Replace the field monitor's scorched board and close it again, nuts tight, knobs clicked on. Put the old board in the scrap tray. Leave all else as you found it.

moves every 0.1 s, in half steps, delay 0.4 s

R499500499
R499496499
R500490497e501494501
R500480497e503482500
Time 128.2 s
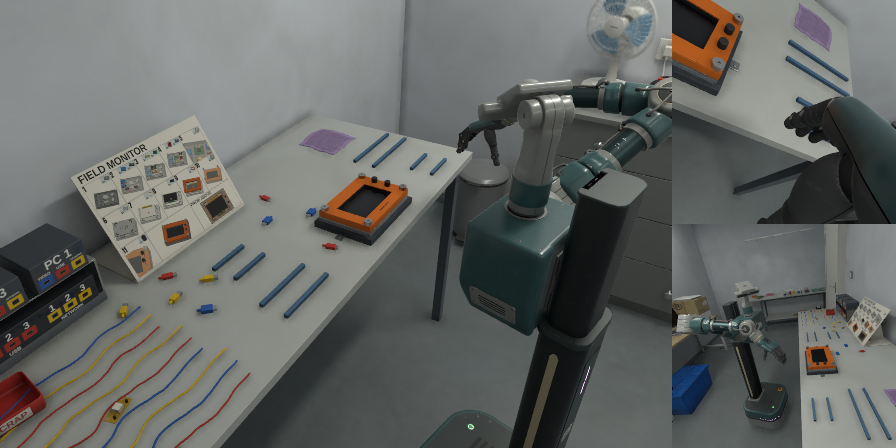C535 R593688599500600501427499569096t515488623i521606624m504606625r487607622l472604602e681629539

R498472496e500472500
R497464497e500466500
R499454499e501464501
R499446499e503462500
R499450499e503462500
R499456499e503462500
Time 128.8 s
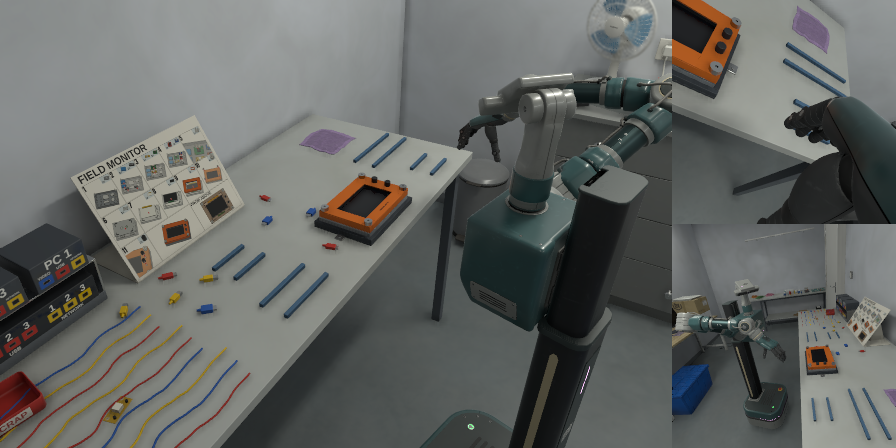C535 R593682599500600500427499569096t515488623i521606624m504606625r487607622l472604602e681623539

R500460497e501462501
R500458497e501460501
R499456499e501458501
R499456499e501458501
R499454499e501458501
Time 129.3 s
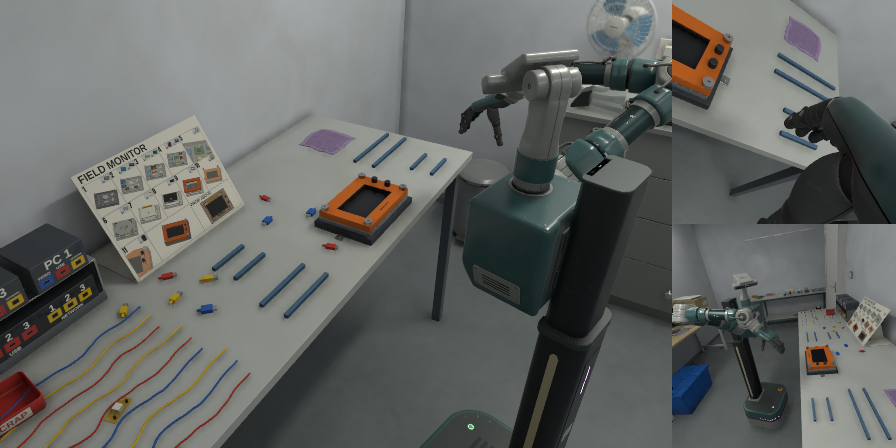C535 R593669599500600500427499569096t515488623i521606624m504606625r487607622l472604602e681612539

R498454496e503458500
R498454496e500458500
R499458499e500460500
R499460499e501464501
R499460499e501464501
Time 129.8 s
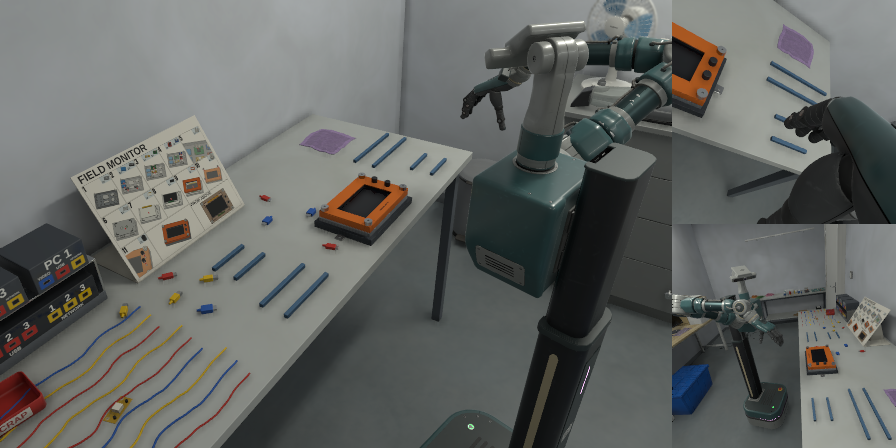C535 R593659599500600500427499569096t515488623i521606624m504606625r487607622l472604602e681600539

R500462497e501464501
R500460497e501462501
R497456497e501460501
R497456497e501460501
R499456499e501460501
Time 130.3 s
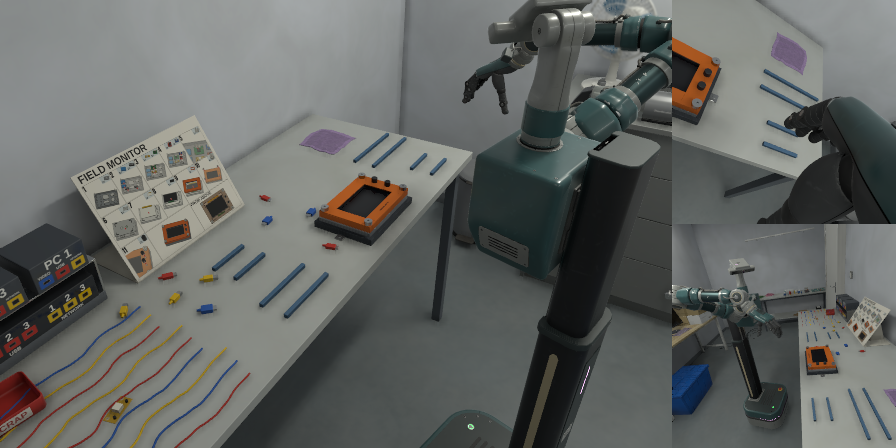C535 R593647599500600500427499569096t515488623i521606624m504606625r487607622l472604602e681589539

R500456497e503460500
R500456497e503460500
R498458496e501460501
R497456497e501460501
R497460497e501460501
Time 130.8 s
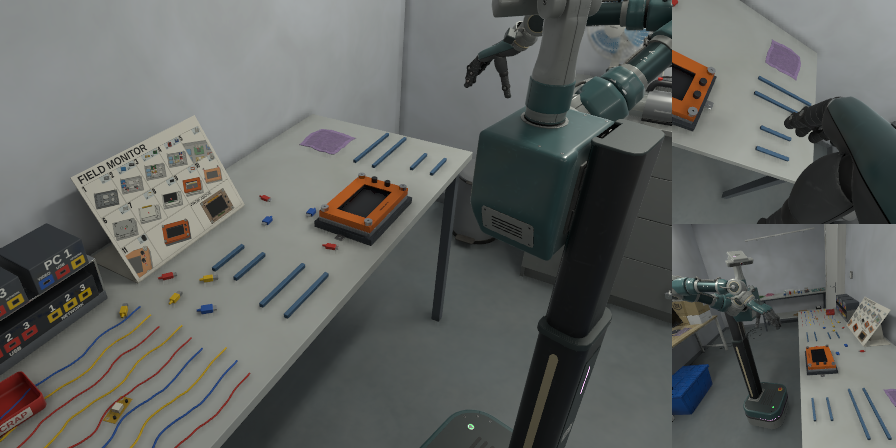C535 R593635599500600500427499569096t515488623i521606624m504606625r487607622l472604602e681578539

R499466499e501460501
R500476497e501468501
R500486497e501484501
hold
hold
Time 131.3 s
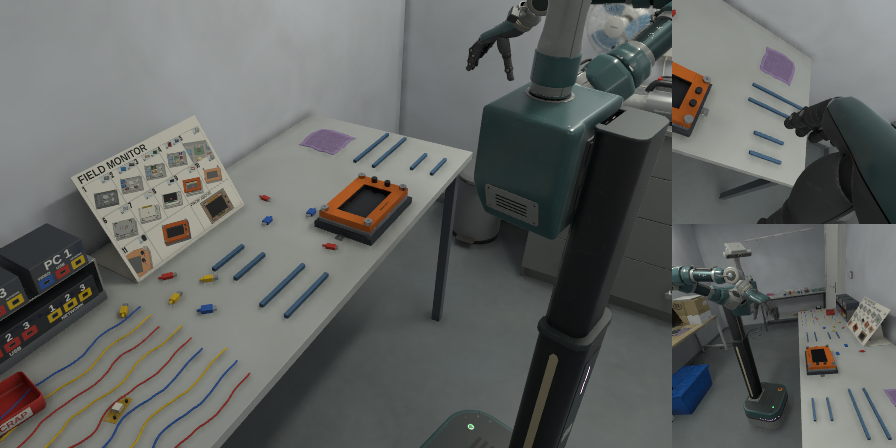C535 R593625599500600500427499569096t515488623i521606624m504606625r487607622l472604602e681566539

hold
B506496506
B517489518
B531481533
B542475545
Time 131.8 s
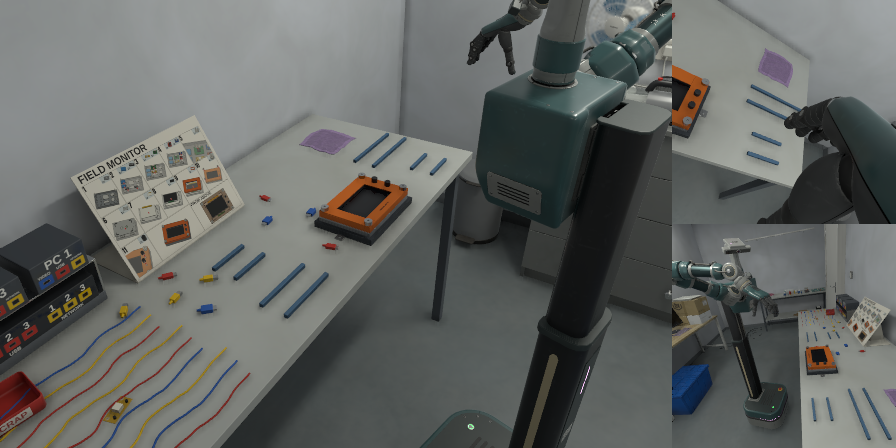C535 R593623599500600500427499569096t515488623i521606624m504606625r487607622l472604602e681564539

B549472551
B549472551
B542476544
B530482533
B516491518
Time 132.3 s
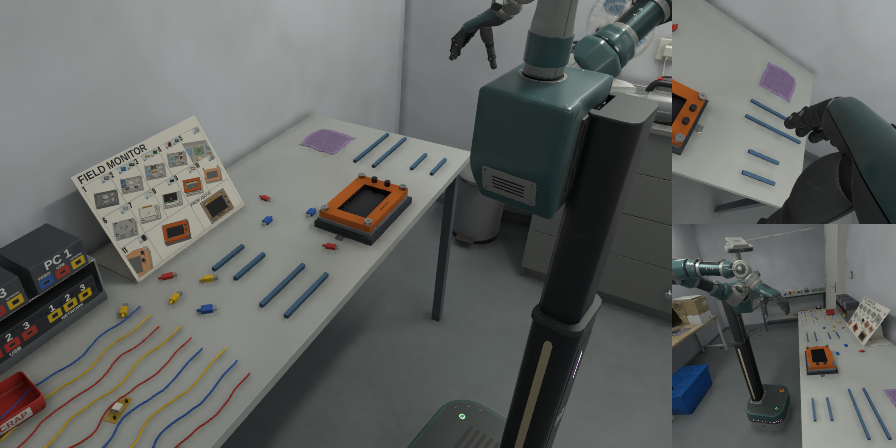C535 R576623613499600500421499561096t515488623i521606624m504606625r487607622l472604602e665564568

hold
R505496491
hold
hold
hold
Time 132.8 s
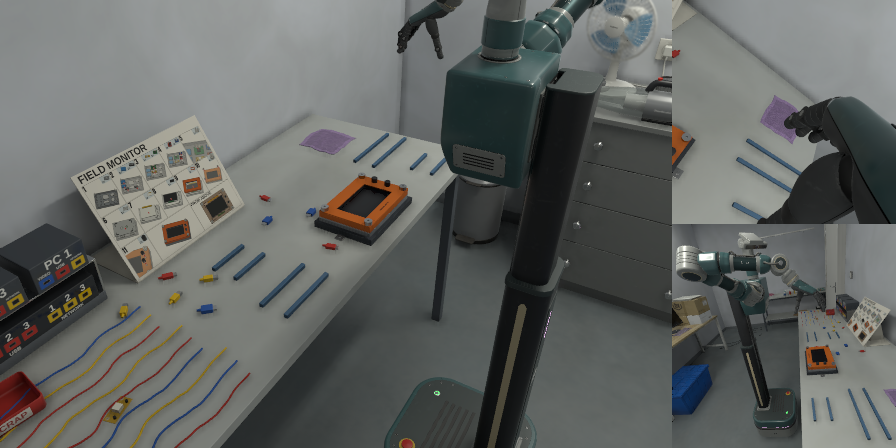C535 R551624629500600500414500550096t515488623i521606624m504606625r487607622l472604602e651564589

hold
hold
hold
hold
hold
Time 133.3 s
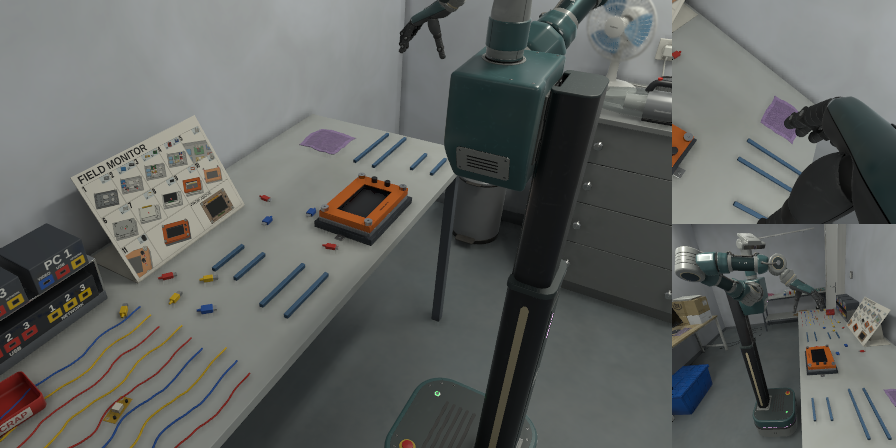C535 R552623628500600500414500551096t515488623i521606624m504606625r487607622l472604602e651564589

hold
Ri499500500m500493500r500499500
Ri497500500m500467494r500480501l501492504
Ri495500500m501445473r501448487l503463506
Rm502451457r502438457l507439486
Ri497500500m502474462r502460448l506448460
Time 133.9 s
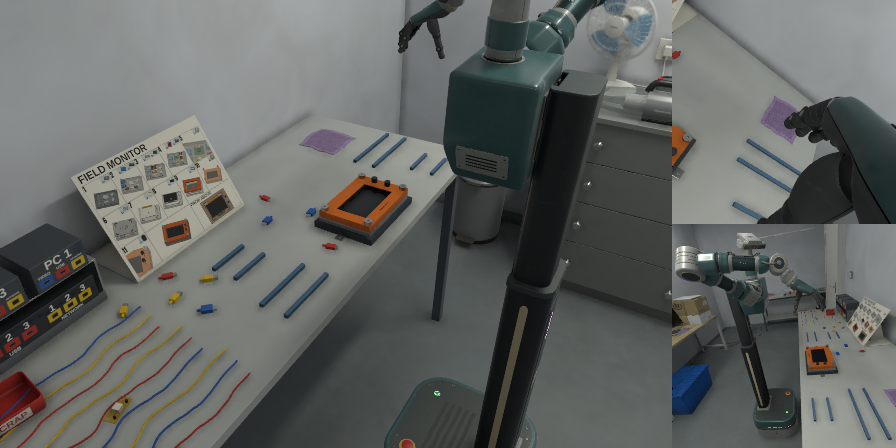C535 R552623628500600500414499551096t515488623i521606624m504604625r487606622l472604602e651564589

Rm501493480r502488463l504475456
Rm500498493r501499488l500497472
Rm500500495r500500498l500500492
R491500495500498500500t500502501i500493502m500500496r500500497l500501496
R457500482500490500500t500508501i500488501
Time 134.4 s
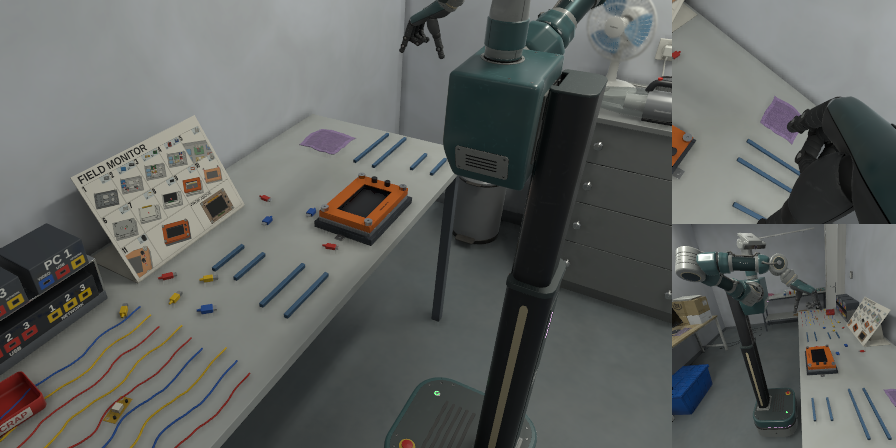C535 R552623627500600500414499551071t515488623i516605624m506544581r490540575l479538578e651564589

R417500469500480500500t500512501i500485501
R394500461500476500500t500513501i500489500e429500570
R394506461500476500500i500489500e419494564
R407526465500474500500i500488500e424500558
R425552469499470501500t500503498i500489500e431512553
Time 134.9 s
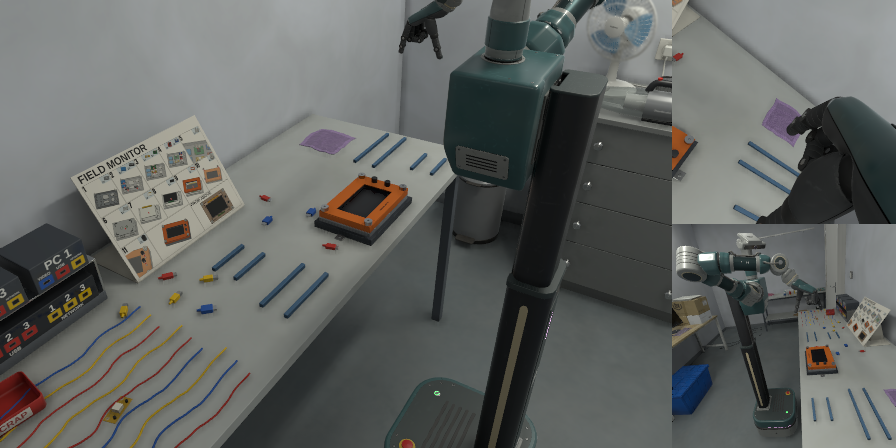C535 R547623625499600500411499546062t515492624i515595626m506544575r490540567l478539560e645564596

R454580479500470503500t500508499i500488500e452532548
R480600489500470503500t500511500i500493500e473550546
R496608493500472503500t500512500i500494500
R501610496500474500500t500511500i500496500
R503610494500474500500t500510500
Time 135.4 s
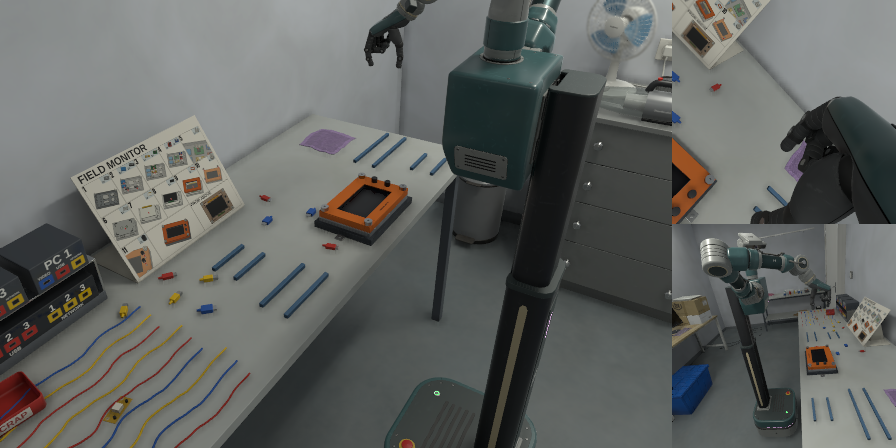C535 R522631617501600500403501523039t515505624i515576626m506544575r490540566l478539560e625565610

R501610496500474500500t500503500i500493499
R501610496501476501500t501519495i503479493m500500497r500501498l501500498
R501610496501476501500t500503500i500501500m501500500r500501500l501500500
R503608494500476500500m500500501
R504608496500476500500t499494502i498512503r500500501l500500501
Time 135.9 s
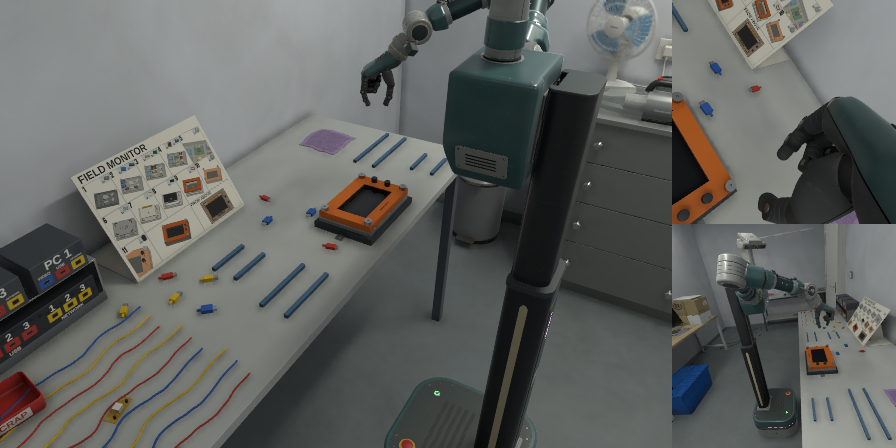C535 R521660616500600500400500498019t515522624i515568626m506544574r490540566l478539560e619580620

R504600496500476500500
R503588497501478501500e469556515
R503560497501486501500e475534509
R501532496501494501500e485518505
R503510494e499510501
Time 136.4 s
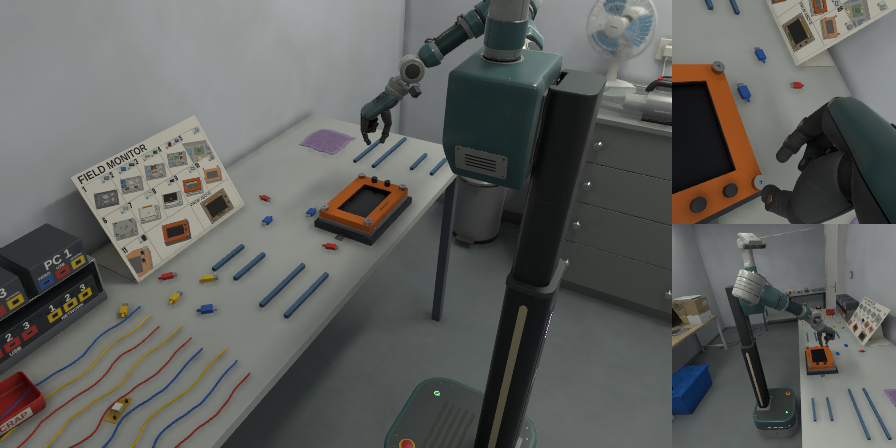C535 R521689616501600500403501476014t515526624i516567625m506544575r490540566l479539559e609594627

R503502494500498500500e503508500
hold
hold
hold
hold
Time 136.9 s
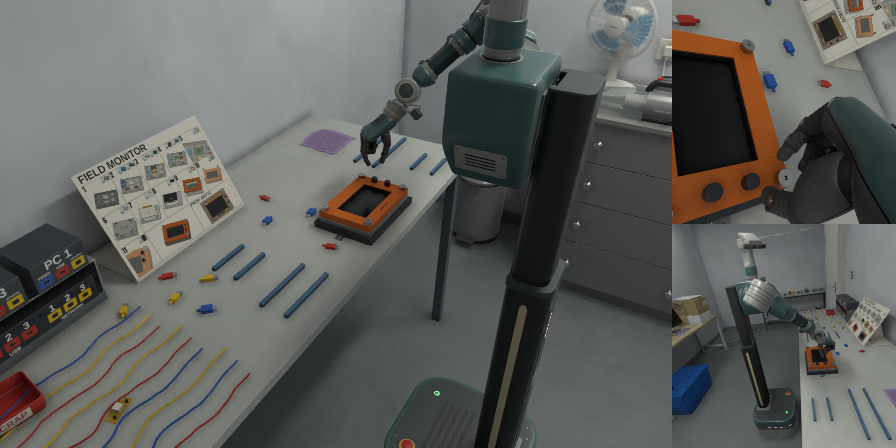C535 R521701616500600500406500467015t515526624i515568625m506544575r490540566l479539560e604598628

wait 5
R500496497e508508500
Re513512498
Re514514497
Re514516497
Re517518497
Re517522497
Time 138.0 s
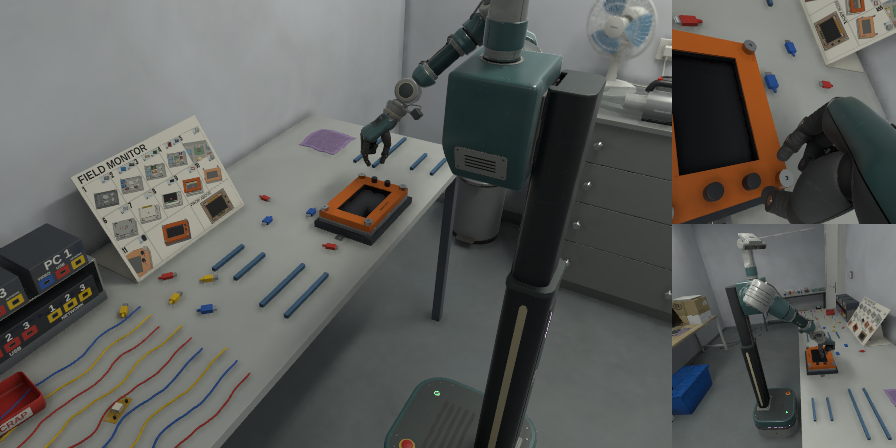C535 R521700616500600500406500467015t515526624i515568625m506544575r490540566l479539560e605599628

Re518524495
R500498494e521528495
Re521530495
Re520528494
R500498497e522532494
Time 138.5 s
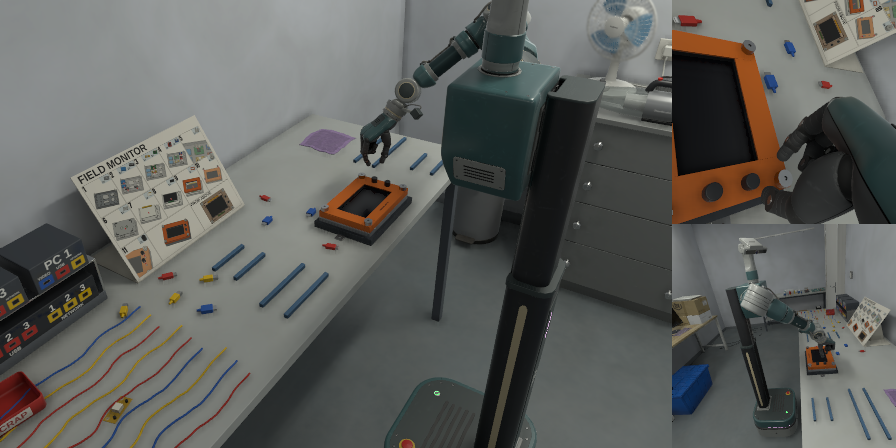C535 R521701616500600500406500467015t515526624i515568625m506544575r490540566l479539560e608603627

Re522536494
Re522536494
Re522538494
Re520540494
R500500497e520540494
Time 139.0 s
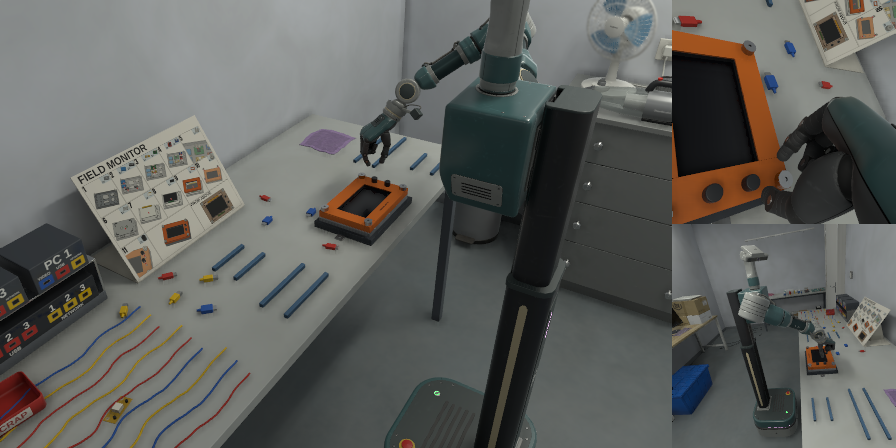C535 R521700616500600500406500467015t515526624i515568625m506544575r490540566l479539560e613610625

Re520544494
Re520546494
R500498497e518546495
Re515540495
Re513538495
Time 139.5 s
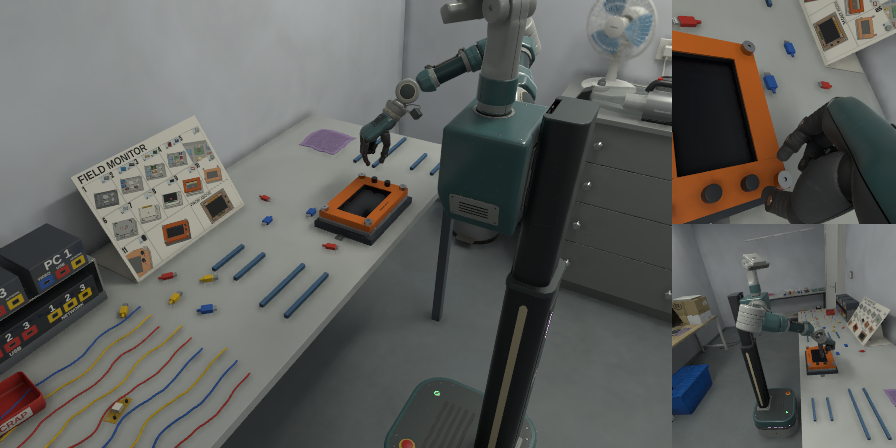C535 R521700616500600500406500467015t515526624i515568625m506544575r490540566l479539560e618620624

R500500497e513540495
Re513542495
Re510536495
R500500497
Re504520498
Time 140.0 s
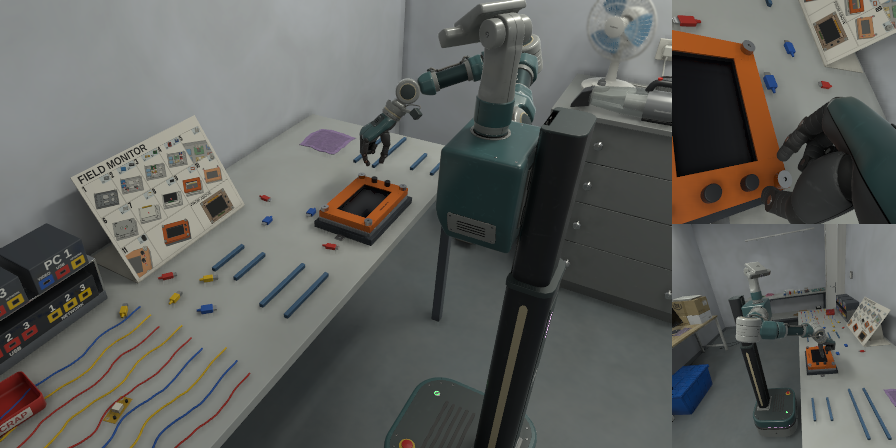C535 R521700616500600500406500467015t515526624i515568625m506544575r490540566l479539560e621630622

hold
hold
Re503510500
hold
hold
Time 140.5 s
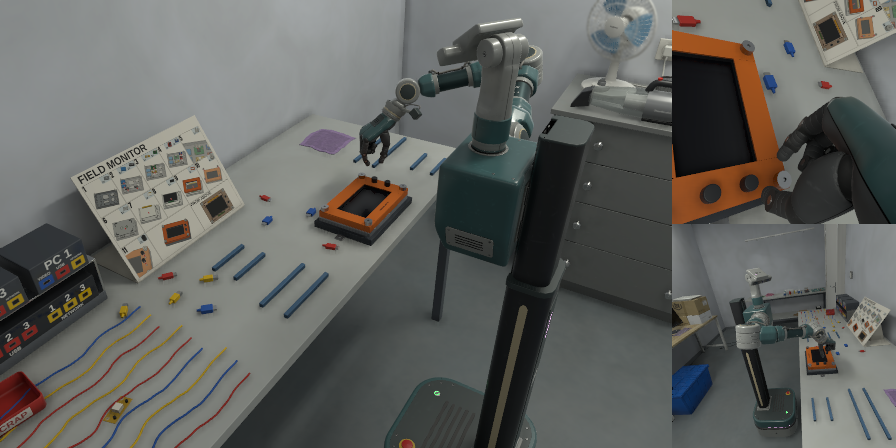C535 R521701616500600500406500467015t515526624i515568625m506544575r490540566l479539560e623636622

hold
hold
R501530499
R501554501501500501500
R501550501
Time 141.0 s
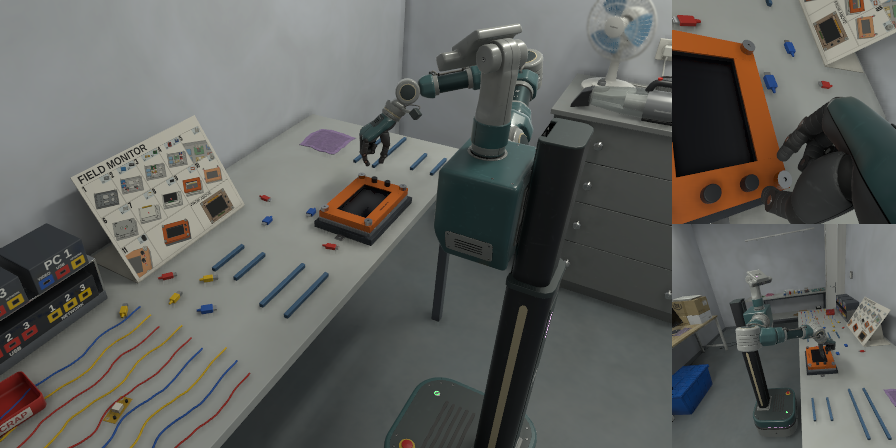C535 R521700616500600500406500467015t515526624i515568625m506544575r490540566l479539560e623637622

R501526499
R501508496
R501502496
hold
hold
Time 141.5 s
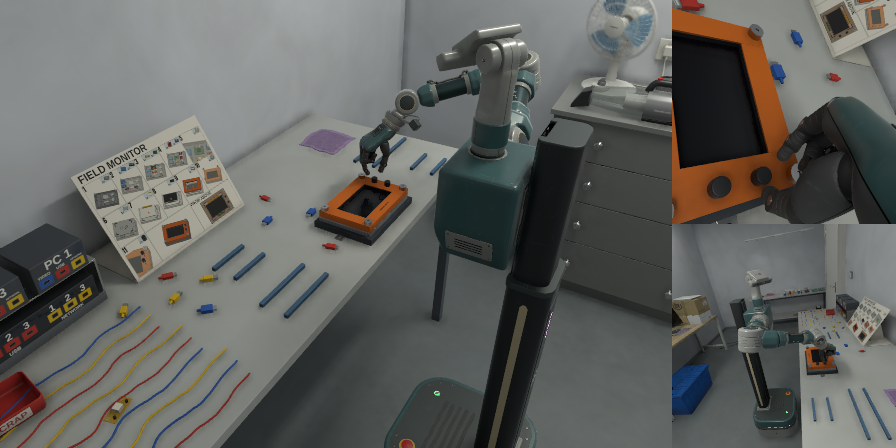C535 R521709617500600500406500467015t515526624i515568625m506544575r490540566l479539560e621639622

hold
hold
R501498496
R500498494
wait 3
R503508497
R504516496
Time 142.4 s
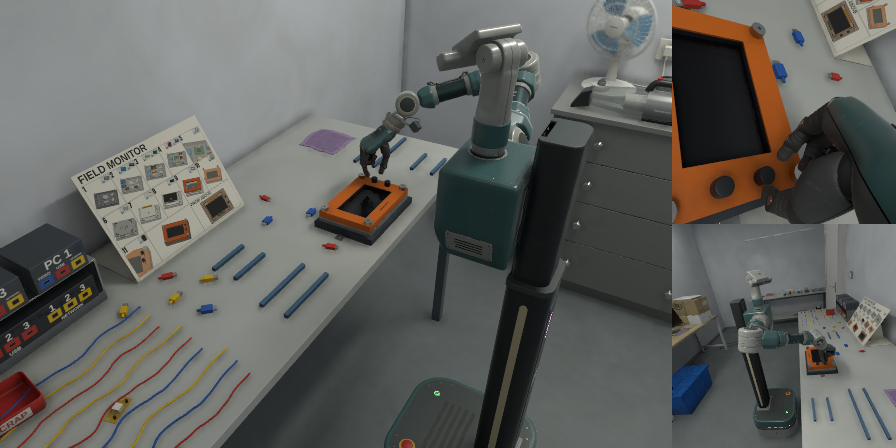C535 R521710616500600500406500467015t515526624i515568625m506544575r490540566l479539560e621639623

R504518496
R503514497
R501514499
R500512497
R500506497
hold
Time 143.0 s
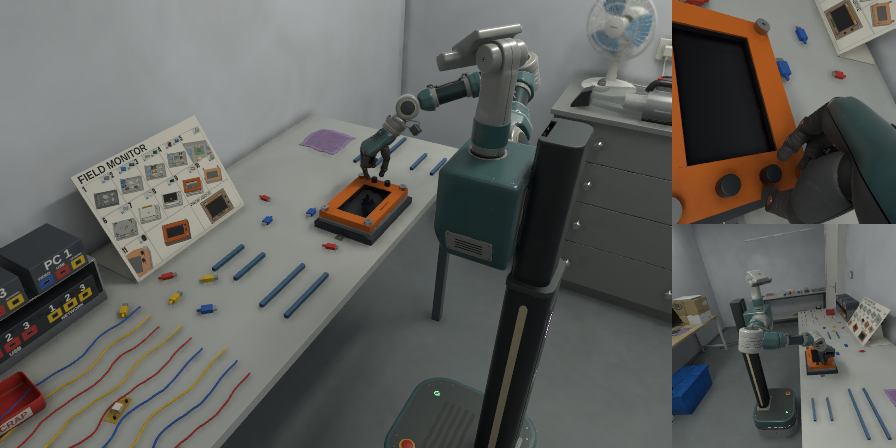C535 R522713616500600501406500467015t515526624i515568625m506544575r490540566l479539560e621640623

hold
Rt500504500i500497500
Rt500506500i500495500
R500500497t500506500i500495500
Rt500505500i500495500
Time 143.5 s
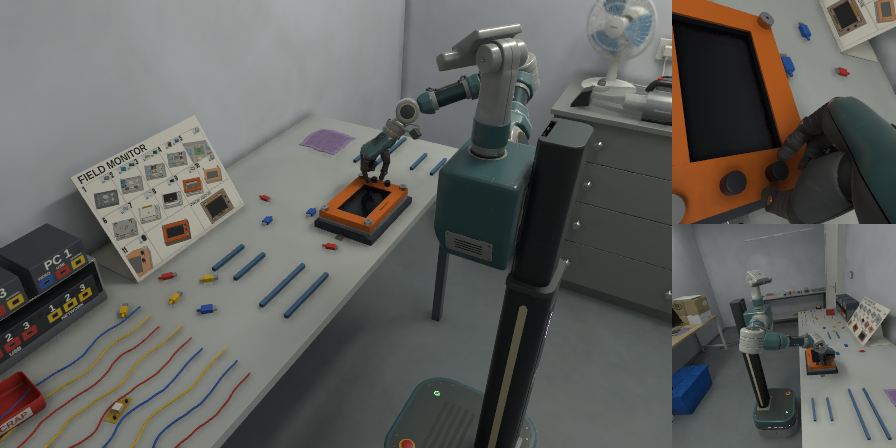C535 R522715616500600501406500467014t515526624i515567625m506544575r490540566l479539560e621640623

Rt500504500i500495500
Rt500501500i500498500
Rt502520493i503480493m500500498r500500498l500500499
Rt505537481i508464480m500500497r500500497l500500497
Rt508548469i511454467m500500497
Ri511455468m500500497r500500497l501501497
Rt509548469i511455468m500500497r500500497
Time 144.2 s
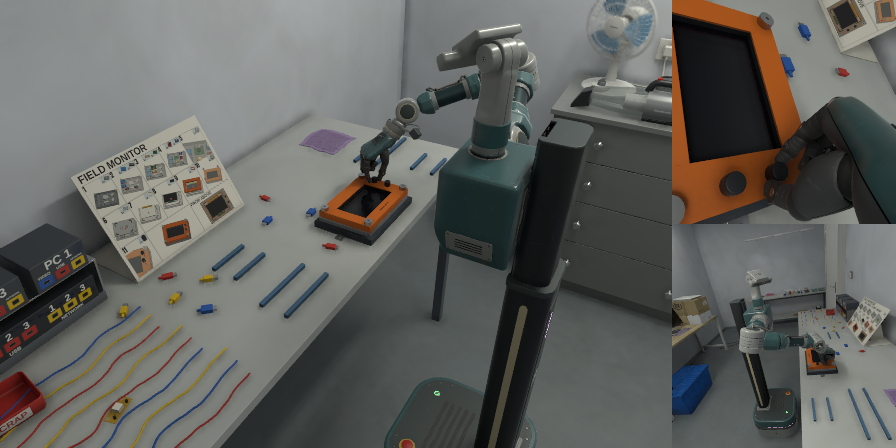C535 R521715616500600500406500467004t515533625i515561626m506544574r490540566l479539559e620640623

Rt508544471m500500497r500500497l501501498
R498498496t507542473i511451467m500500497r500500497l500500498
R498498496500500503500
R500500497499500507500i512451466m500500497r500500497l500500498
R501500496498500511500
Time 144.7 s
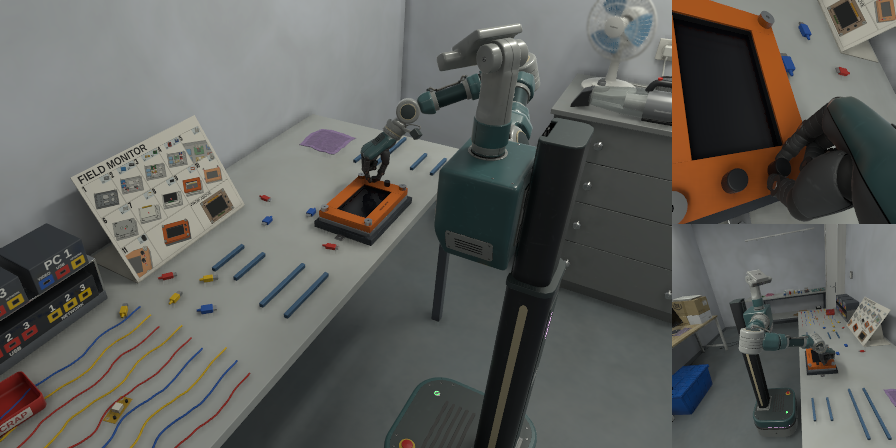C535 R522715616500600500406500467000t515538623i515563625m506544569r491540561l479540555e621640623

R503500497496500513500m500500497r499501498l500501498
R503498497495500514500
R503498497495500514500
R503498497495500514500m500501498r500501499l500501499
R503498497496500513500
